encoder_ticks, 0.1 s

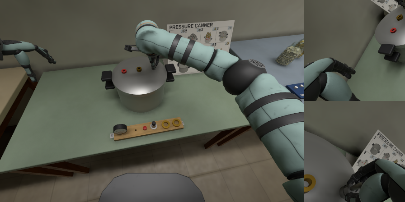R joints 90 23 -62 73 81 -115 121, 626 -9 212, 0 1 -100, 93 -36 0, 9, tips 9 30 103, 19 52 105, 4 51 104. L joints 87 108 -68 119 110 -65 46, 477 362 311, 0 0 -100, -99 17 0, 79, tips 13 6 105, 18 -85 106, 3 -85 105. Torso joints 206. Base. Head 0 45. Camera 162 2 576, 57 0 -82, 0 -100 0
3077,2314,1346,2878,2965,742,3429,9,9,30,103,19,52,105,4,51,104,3041,3275,1271,3402,3301,1309,2568,79,13,6,105,18,-85,106,3,-85,105,206,0,0,2048,2047,2560

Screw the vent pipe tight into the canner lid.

3128,2219,1327,2712,3070,571,3706,0,17,48,95,17,40,100,3,47,102,3041,3274,1271,3402,3301,1309,2569,79,12,7,104,18,-85,105,3,-84,105,206,0,0,2048,2046,2560
